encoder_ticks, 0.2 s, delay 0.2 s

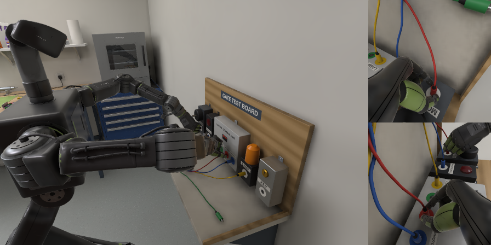R joints 96 24 -123 85 18 -12 25, 637 -26 72, 77 -2 -64, 3 100 -1, 4, tips 15 33 125, 16 59 126, 7 45 63, -10 43 56, -22 42 51. L joints 94 46 -112 90 64 -39 -65, 634 264 71, 79 38 -49, 3 76 65, 10, tips 15 -29 124, 16 -65 125, 7 -44 68, -10 -42 59, -22 -41 54. Torso joints 434. Base. Camera 251 -684 585, 28 86 -42, 94 -32 -4
3142,2317,647,3015,2254,1907,2331,4,15,33,125,16,59,126,7,45,63,-10,43,56,-22,42,51,3113,2573,776,3070,2777,1606,1307,10,15,-29,124,16,-65,125,7,-44,68,-10,-42,59,-22,-41,54,434,0,0,2048

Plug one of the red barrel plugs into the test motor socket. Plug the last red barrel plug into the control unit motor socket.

3141,2316,648,3011,2254,1907,2330,11,15,28,124,15,66,125,7,44,69,-10,41,62,-22,40,56,3113,2574,776,3072,2775,1606,1309,10,15,-29,124,16,-65,125,6,-44,73,-10,-41,64,-21,-40,58,434,0,0,2048
